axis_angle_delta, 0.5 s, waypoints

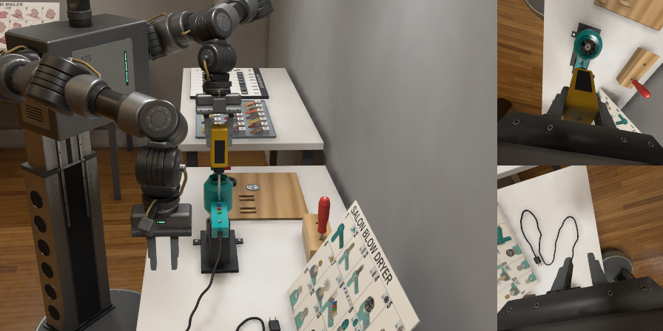R 670 -366 251, 0 0 -100, -78 -62 0, 29. L 513 19 339, 16 -17 -97, 74 67 0, 42. Base. Camera 1314 -1042 900, -50 75 -43, 82 56 2

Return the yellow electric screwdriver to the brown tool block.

right position: 0.0 0.0 0.0
left position: 0.0 0.0 1.8; rotation: -0.27 -0.03 0.96 1.9; gripper: 3.2
base: 0.0 0.0 0.0
